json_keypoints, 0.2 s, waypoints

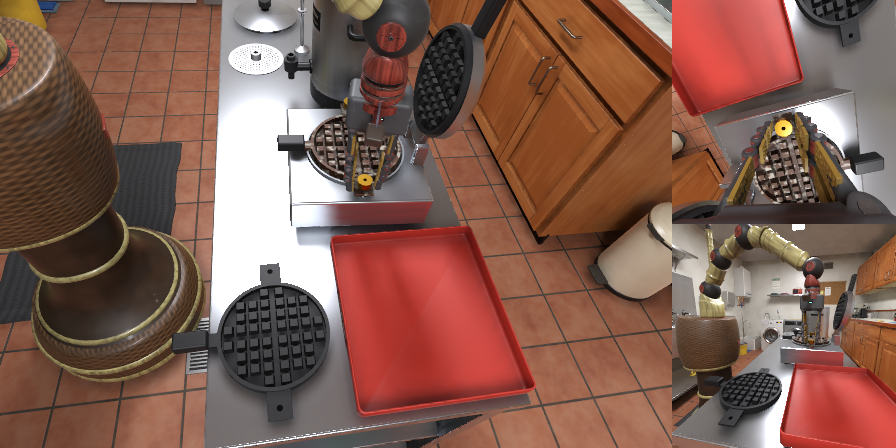R 634 -419 928, 1 0 -100, -87 50 -1, 36. Camera 361 -826 1445, 29 51 -81, 92 -39 8
{"arm": {"points": [632.9, -418.6, 1048.4, 658.2, -432.7, 928.6, 609.5, -404.8, 928.2]}}

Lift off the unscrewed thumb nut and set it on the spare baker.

{"arm": {"points": [633.4, -418.8, 1048.4, 635.8, -446.5, 928.3, 632.5, -390.4, 928.5]}}
